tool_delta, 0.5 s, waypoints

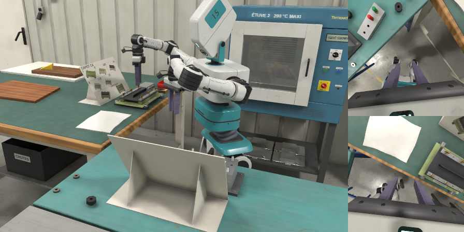R -215 499 1831, -1 100 0, 5 0 100, 57. L 7 554 1484, 0 100 0, -57 0 82, 41. Base. Camera 1622, 1 37 93, 100 -1 0

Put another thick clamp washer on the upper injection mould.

R501498500500500500500 L501500500500500499500 B587511652
